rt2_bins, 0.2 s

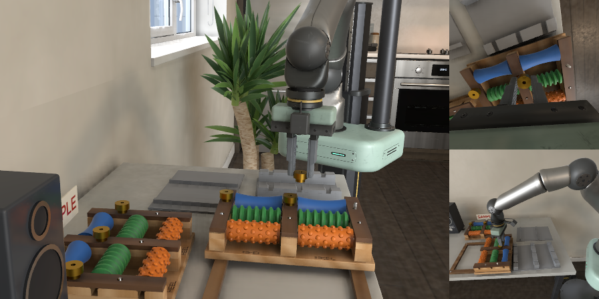R 605 248 133, 0 0 -100, -30 95 0, 24. Base. Camera 1411 676 409, -77 -58 -26, -61 80 2

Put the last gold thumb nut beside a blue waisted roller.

0 117 155 128 127 127 181 255 128 128 128
